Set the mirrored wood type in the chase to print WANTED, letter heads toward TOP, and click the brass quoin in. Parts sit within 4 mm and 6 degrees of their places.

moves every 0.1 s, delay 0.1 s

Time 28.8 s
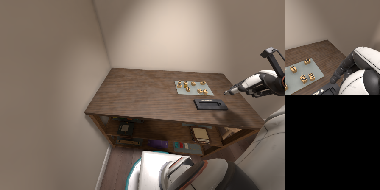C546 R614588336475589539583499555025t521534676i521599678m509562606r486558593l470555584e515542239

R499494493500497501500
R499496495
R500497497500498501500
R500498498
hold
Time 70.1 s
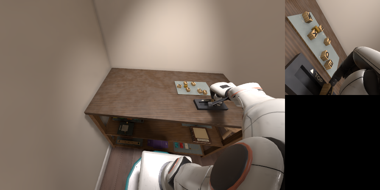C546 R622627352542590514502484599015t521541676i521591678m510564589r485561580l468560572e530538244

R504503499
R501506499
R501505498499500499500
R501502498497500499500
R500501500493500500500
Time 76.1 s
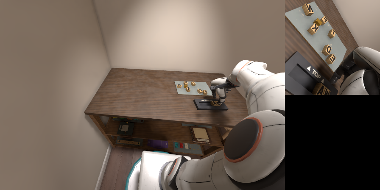C546 R623622352535593486509512599023t521536676i521599678m509561604r486558593l469556582e537537251

R491495508500493500500l501500502
R484498514501488500500
R478500518502484500500
R476500521502482499500
R475500522502481500500
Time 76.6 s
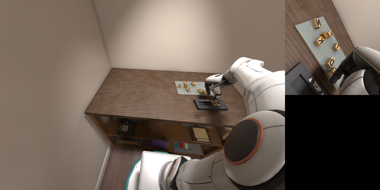C546 R614621361539592496486510599023t521536676i521598678m509562605r486557594l470556584e538537251

R475500522503481501500
R476500521503481501500
R475500521503481501500
R475500522503481501500
R476500522503481501500l500499501
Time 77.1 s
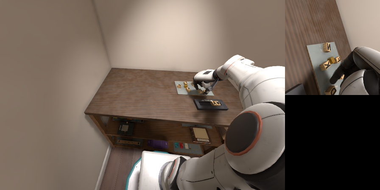C546 R600621374538592513453507588023t521536676i521598678m509562605r486557594l470556584e541537255

R477500522503481501500
R477500522503481502500
R476500522502481502500
R477500522502481502500
R477500523503481502500
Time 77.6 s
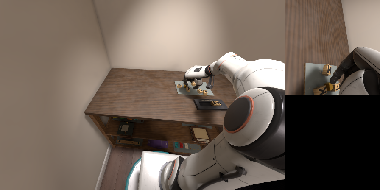C546 R587621387529591528425504566023t521536676i521598678m509562605r486557594l469555585e546538264

R478501522503481502500
R480502520502483502500
R483504517501486502500
R488506511501490501500
R493506506501494501500
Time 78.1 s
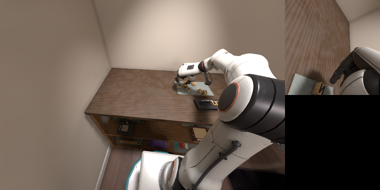C546 R577623398519591538409501542023t521536676i521598678m509562605r486557594l469555585e551541275

R497503502
hold
hold
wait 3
R500499498
hold
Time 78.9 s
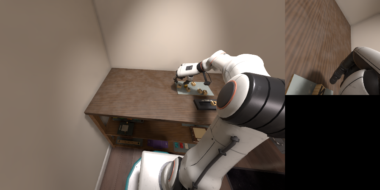C546 R576624398517591538408500540023t521536676i521598678m509562605r486557594l469555585e551541276

hold
R500499499
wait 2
R500501499500499500500
R500504500
R501508501500499500500
R501511501500498500500
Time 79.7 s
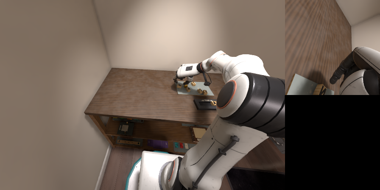C546 R576626399517591539408500539023t521536676i521598678m509562605r486557594l469555585e552542277

R500512500
R500511499
R500508499
R500505499
R500502499
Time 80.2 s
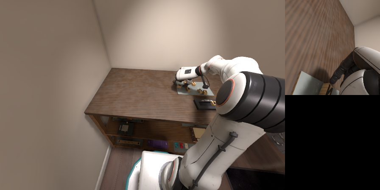C546 R576631399516591539407500538023t521536676i521598678m509562605r486557594l469555585e553542279

hold
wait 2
Rt501504500i500495500
hold
Rt500504500i500495500
Rt500503500i500495500
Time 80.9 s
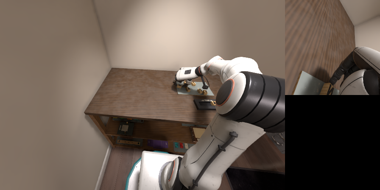C546 R576632399516591539407500538017t522539676i522594678m509562605r486557594l469555585e553542279

Rt500503500
Rt500501500i500497499
Rt501506499i501493498m500500497r500501498l501501498
Rt501511497i502489497m500499495r500500496l501501496
Rt501512497i501489497r500500496
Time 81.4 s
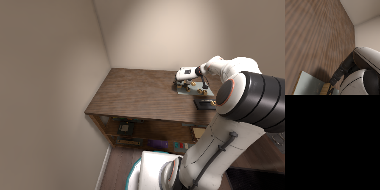C546 R576632399516591539407500538015t522540676i522591678m509562602r486557591l470556583e553542279

Rt501513497i501488497m500500495r500500496l501501496
R500496499t501512497m500500495r500500496l501501496
R500492499m500500496r500501496
R501484497501501500500m500500496r500501496l500501497
R504475494501504501500m500500496r500501496l500501497
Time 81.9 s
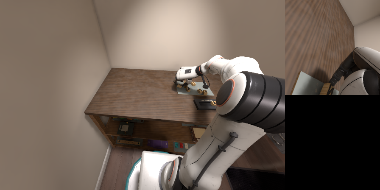C546 R577629399516591539408500538014t522541676i521591678m510561595r486557585l470557577e552542277

R509474488500509501500m500500496r499501496l500501497
R514483482500514501500m500501496r499501497l500501497
R517491478501516502500
R518496476501517502500m499502498r500502498l500501498
R518498476501517502500
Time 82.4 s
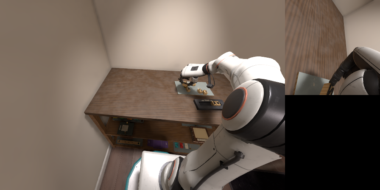C546 R585620389522591535420496560015t522541676i521591678m509563590r486559580l469559573e547539265

R518499477501517501500
R518499477501517500500r499502499
R518499477501518501500
R518500477501518501500
R518500477502517500500
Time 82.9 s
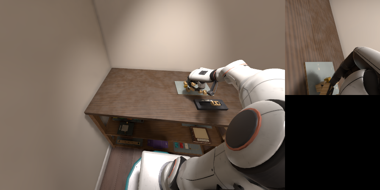C546 R595620376530591529444492583015t522541676i521591678m509564589r485561579l469560572e539537253

R518499477502517500500
R518499477501517500500
R518500478501517500500
R518500478501518500500
R518500478501517499500
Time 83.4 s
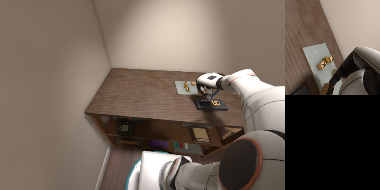C546 R605621364536591522474488596015t522541676i521591678m509564589r485561579l469560572e531538243

R518500478501517499500
R517501479502516499500
R515503482501514499500
R511506487500511499500
R507508492500507499500
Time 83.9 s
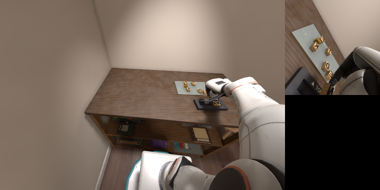C546 R613622353541590514501484599015t522541676i521591678m509564589r485561579l469560572e525540237

R503507496
hold
hold
hold
hold
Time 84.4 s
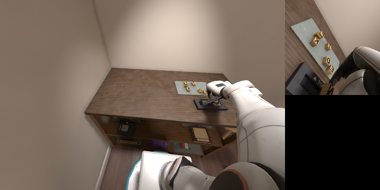C546 R614624352542590513503484599015t522541676i521591678m509564589r485561579l469560572e525540237

R501500500
Rt500512497
hold
R500500501
hold
hold
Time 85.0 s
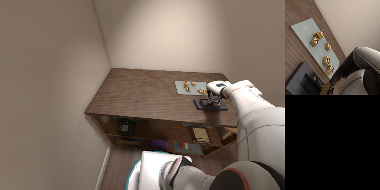C546 R614624352542590513503485599015t521541676i521591678m509564589r485561579l469560572e526540237

R500504499
R500508498500499500500
R503507499
R507504499500500499500
R508502499501500499500
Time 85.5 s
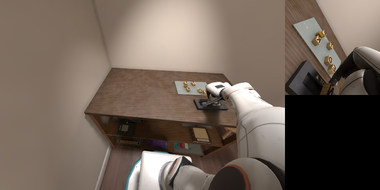C546 R615627352542590513502485599015t521541676i521591678m509564589r485561579l469560572e526539239

R507501499502500500500
R504503499
R501505499
R500505498499500500500
R500502498497500500500
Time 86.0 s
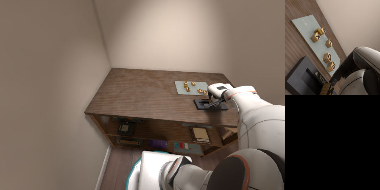C546 R618628352542589514502483599015t521541676i521591678m509564589r485561579l469560572e527539240

R500501501493500500500
R499501504490500500500
R500501504489500500500
R501501503491500500500
R501502503494500500500
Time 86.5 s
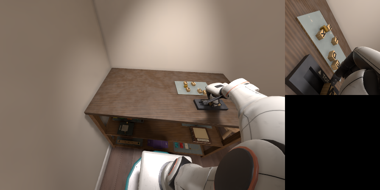C546 R617630352542591501502498600015t521541676i521591678m509564589r485561579l469560572e532538244

R500502502498500500500
R500502500501500501500
hold
hold
Rt500510497i502489497
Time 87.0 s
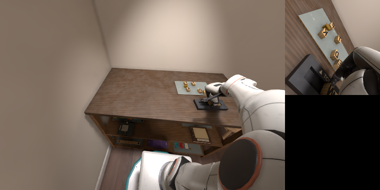C546 R618630352541591499503500600015t521541676i521591678m509564589r485561579l469560572e533538245

Rt500505499i501495499
Rt500499500i500501500
hold
Rt500499500i500502500
Rt500498500i500503500
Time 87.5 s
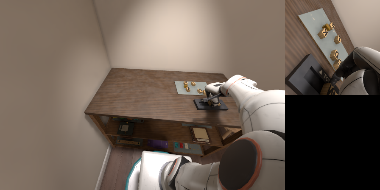C546 R618630352541591499503500600017t521539676i521592678m509564589r485561579l469560572e533538245

Rt500497500i500505500
Rt500496500i500505500
Rt500498500i500505501
Rr501500500l499500500
Rt500501500
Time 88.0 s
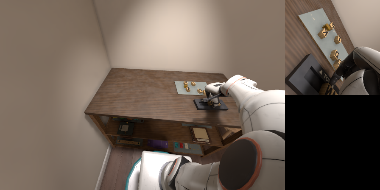C546 R618630352541591499502500600023t521536676i522597678m509564589r486561579l467560572e532538245

Ri499503500
hold
R500499500r499500500l501500500
R500497500
R500493500m500500502r499499501l501499501
R500490500t500499500i501499500m500499508r500500505l502497506
R499485506m500499508r500498505l501498505
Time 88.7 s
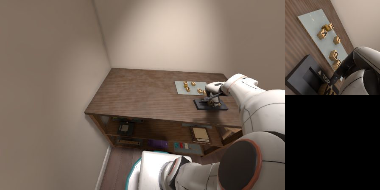C546 R617628352541591499502500600024t521536676i521599678m509563592r486560581l469558574e532538244

R498481514500499500500m500501506r500497509l501498508
R496483527500497499500i500499500m500502505r500498507
R493491539500496499500m500500503r500501505l501499506
R491497546500496499500m500500503r500500503l501500502
R491499548501496499500m500500503r500500502l501500502
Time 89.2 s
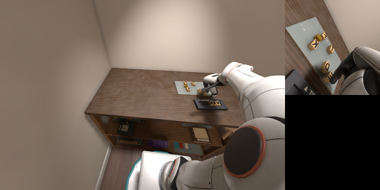C546 R615622369542591500498501600024t521535676i522599678m509563600r486559591l469556583e539537252

R491499548501496499500m500500503r500499502
R491500547501495499500r500499502
R491500548502495499500m500499502
R491500547502495499500m500499502
R491501542502496499500
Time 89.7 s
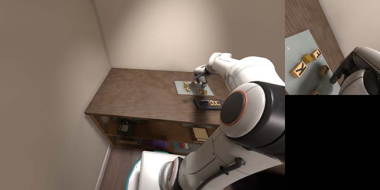C546 R610622395543590503490502599024t521535676i522599678m509562604r486557594l470556584e547539269

R493503536502497499500m500500501
R495505525502497499500
R497506513
R499504504
R500501500
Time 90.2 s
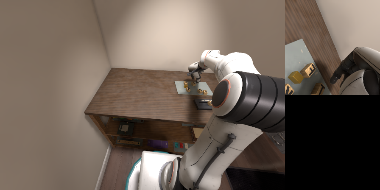C546 R608624407544590505486501599024t521535676i522599678m509562605r486557594l470556584e550542278

hold
hold
R500499499
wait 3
R500498498
hold
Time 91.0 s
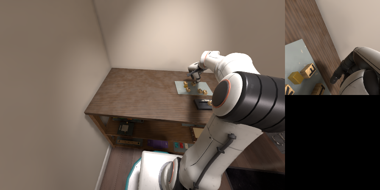C546 R608624407544589506486500599024t521535676i522599678m509562605r486557594l470556584e550542278

R500499499
hold
hold
R499501499
R499504500
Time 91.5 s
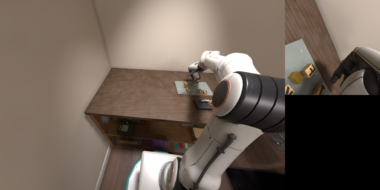C546 R608624407544589506486500599024t521535676i522599678m509562605r486557594l470556584e550542278

R499508500500501500500
R499511500500502500500
R499512499
R499511499
R500507499
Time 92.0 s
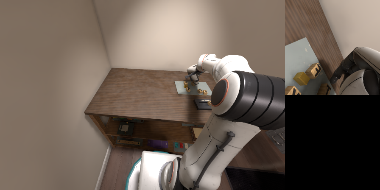C546 R608630407544590505488500599024t521535676i522599678m509562605r486557594l470556584e550542280

R500504499
hold
hold
hold
Rt501503500i500496500
Rt501504500i500495500
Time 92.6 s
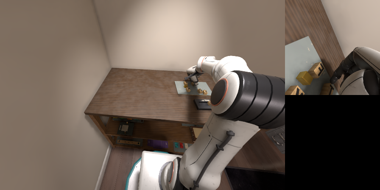C546 R608632407544590505488500599023t521536676i522598678m509562605r486557594l470556584e550543280

Rt500504500i500495500
Rt500503500i500495500
Rt500503500i500495500
Rt500499500i500499500
Rt500504499i500495498m500500499r500500499l500500499
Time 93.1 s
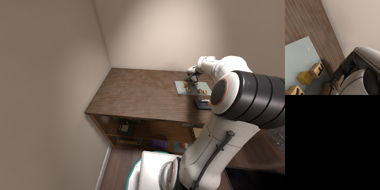C546 R608632407544590505488500599017t522539677i522592679m509562605r486557594l470556584e550543280

Rt501509498i501491497m500500496r500500496l500500496
Rt501512497i501489497m500500495l501501496
Rt501512497m500500495r500500496l501501496
R500497499m500500496r500500496l501501497
R500493499i501489497m500500496r500501496l501501497
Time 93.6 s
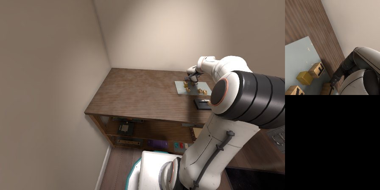C546 R608632407544590505488500599015t522541676i522591678m509562599r486557588l470557579e550543280

R500486498m500500496r500501496l500501497
R500477493501501500500i502489497m500500496r500501496l500501497
R501473484m500500496r500501496l500501497
R501478467502503501500m500500496r500501496l500501497
R501488455504504501500m500501496r499501497l500501497
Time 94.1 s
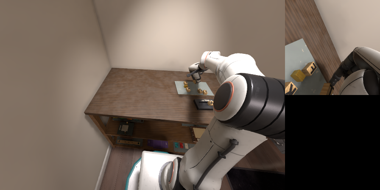C546 R608621400544590506490498599015t522541676i522591678m510562592r486558582l469559574e547540271

R501495449504504501500
R502499448503505501500r499502499
R502500448503505500500
R501500449503505500500
R501500448502505501500
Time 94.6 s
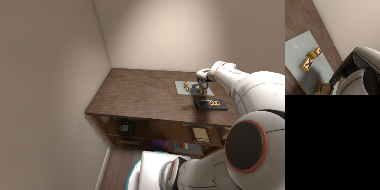C546 R608620373545589511498489599015t522541676i522591678m510563589r485560580l469559572e536538246

R501502450502505501500
R502505456502504500500
R502508467501503500500
R501510480
R501509490
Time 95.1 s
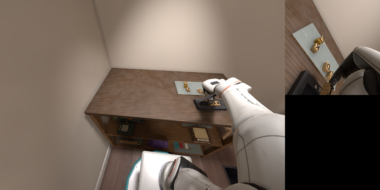C546 R608623353545588513504484599015t522541676i522591678m510563589r485560580l469559572e524541232

R502505497499501500500
R501502499499501500500
hold
hold
R501504500
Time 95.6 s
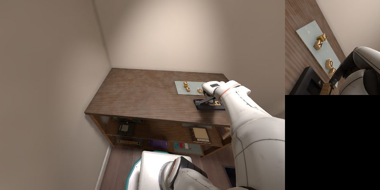C546 R609624352545589511505485599015t522541676i522591678m510563589r485560580l469559572e524541232

R502508500
R505508500
R507504500500499499500
R508501500501499499500
R507500499502500500500
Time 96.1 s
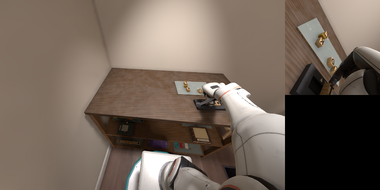C546 R611627352545588512504485599015t522541676i522591678m510563589r485560580l469559572e525540235

R504503499
R501506499
R500505498499500499500
R499502498497500500500
R499500501493500500500
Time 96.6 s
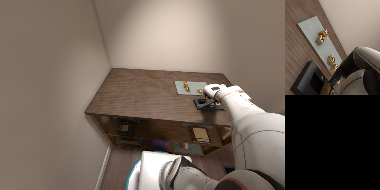C546 R612629351545588511504485599015t522541676i522591678m510563589r485560580l469559572e525540235

R500501503490500500500
R501501503490500500500
R501502503492500501500
R500502502494500501500
R500502501
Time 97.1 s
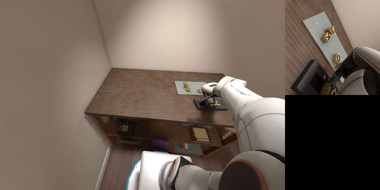C546 R612630352544590497504501600015t522541676i522591678m510563589r485560580l469559572e531539240

R500501500500500500500
R500501500501500500500
hold
hold
Rt500508498i501492498
Rt500502500i500498500
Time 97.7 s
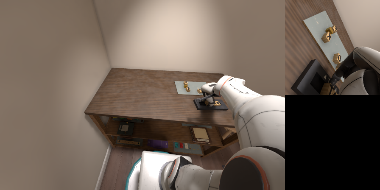C546 R612630352544590498505501600015t522541676i522591677m510563589r485560580l469559572e531539241

Rt500499500i500501500
Rt500499500i500502500
Rt500499500i500502500
Rt500498500i500503500
hold
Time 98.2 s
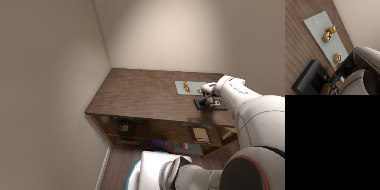C546 R612630352544590498505501600019t522538676i522593677m510563589r485560580l469559572e531539241

Ri500503500
hold
Ri500503501r501500500l499500500
hold
R500498500
R500496500
R500491500m500500502r500499501l501499501
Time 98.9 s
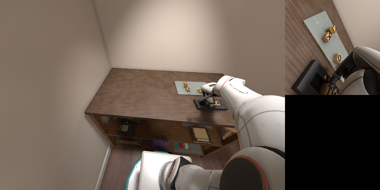C546 R612630352544590497504501600022t522537676i522596678m510563589r486560580l468559572e531539240

R501486501500500502500m500499508r499500505l501500502
R504483506500501506500t500499500m499498510r499498505l502497507
R508483511500502511500i500501500m499497507r500498510l501498505
R510487515501502516500m500498505r500498507l501498507
R511492518502502518500m500500503r500499506l501499506
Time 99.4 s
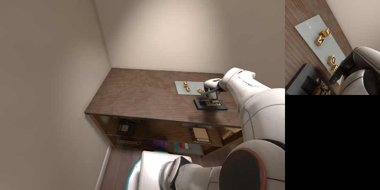C546 R614623356533594497506501600021t522536676i522597678m509560599r486557589l469556578e534538247

R511496518502503519500m500500503l501499505
R511497518501503519500m500501503r500500502
R512498518502503519500
R512500518502503519500m500501502
R512501517503503519500m499501502
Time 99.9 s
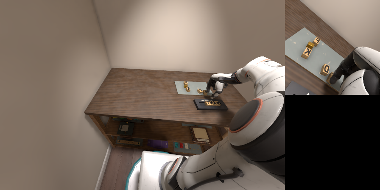C546 R618621366498600499510501599022t522536676i522598678m509561604r486557593l470555584e550539263

R511501517503503518500
R511502517503503518500m500501501
R511503517503503518500
R510504515503503517500
R507505512503503514500
